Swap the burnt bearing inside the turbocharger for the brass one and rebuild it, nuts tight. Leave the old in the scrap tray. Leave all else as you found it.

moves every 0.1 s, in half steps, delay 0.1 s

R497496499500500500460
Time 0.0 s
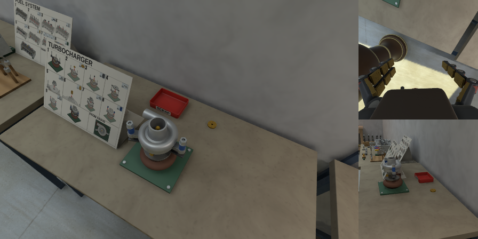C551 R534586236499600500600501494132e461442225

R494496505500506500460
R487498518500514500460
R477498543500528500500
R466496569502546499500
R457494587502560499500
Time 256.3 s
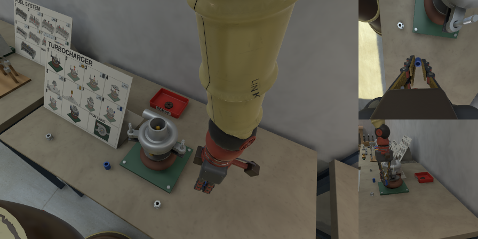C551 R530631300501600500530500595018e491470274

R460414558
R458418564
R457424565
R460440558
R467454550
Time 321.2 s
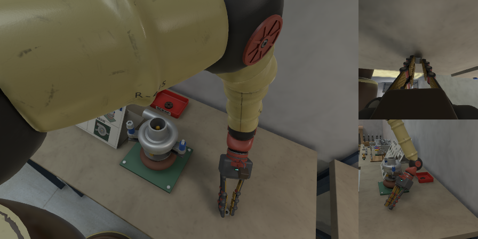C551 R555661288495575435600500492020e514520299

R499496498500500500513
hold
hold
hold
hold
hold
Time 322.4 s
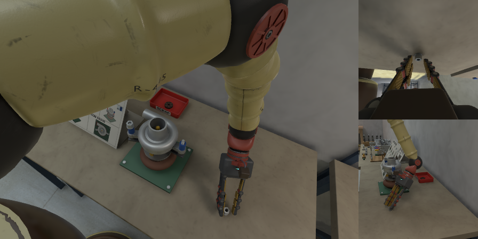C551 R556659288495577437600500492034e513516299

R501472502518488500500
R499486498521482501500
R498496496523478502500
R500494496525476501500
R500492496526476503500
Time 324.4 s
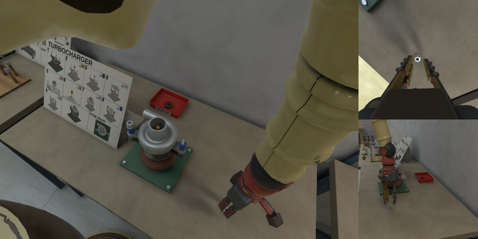C551 R556653288501600499585500552034e518486272

hold
hold
R498508496
R496518496
R495528494
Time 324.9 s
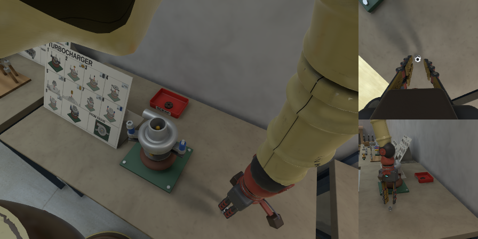C551 R556653287500600500585500553034e518487272

R496530497
R496526497
R497516499
R496510497
R496508497500498500466
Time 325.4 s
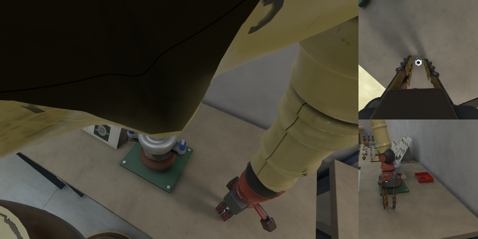C551 R555661287500600500585500553034e521493273

R498504496
R499500498
hold
hold
hold
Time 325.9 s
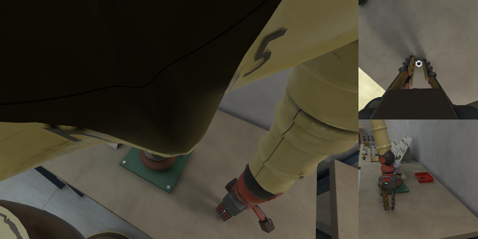C551 R555663287500600500585500553019e521495273

hold
hold
R497482499
R495466503
R484442513500496500500
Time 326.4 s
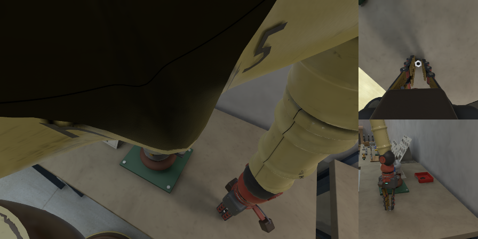C551 R555662287500600500585500553018e521494273

R467424523500492500500
R458414537500486500500
R450414543501480502500
R448416547499478503500
R446416548501476502500
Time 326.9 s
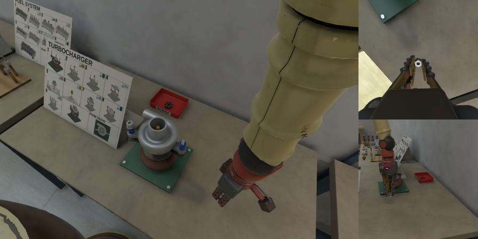C551 R548645293501600500580499560018e511477276

R444418549501474502500
R445420550501474502500
R441422552501476502500
R440424553499476503500
R438428554499476503500
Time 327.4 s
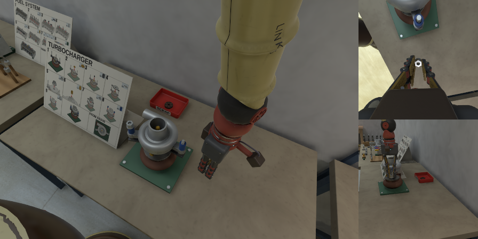C551 R534624306501600500565499576018e493459281

R440432555501476502500
R448446547501476502500
R456460538501474502500
R469476527501474502500
R478488518500476500500
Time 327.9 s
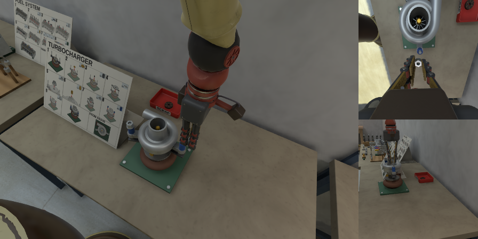C551 R518607321500600500545500590018e478448283

R486498512500478500500
R489502505500482500500
R494502501501486502500
R497502499502492499500
R499500498502496499500
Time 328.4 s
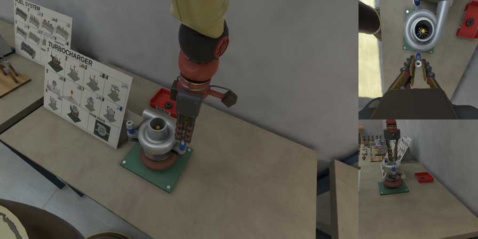C551 R515607324500600500527500596018e476448285

hold
hold
R496506497
R496514497
R496520497
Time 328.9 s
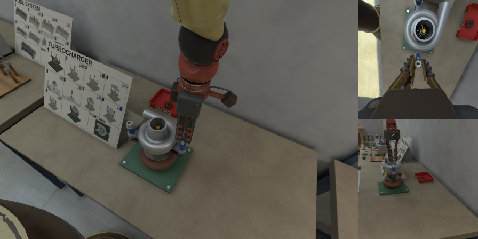C551 R515608324500600501525500597018e477449286

R497522499
R496520497
R497512499
R497506499
R496504497
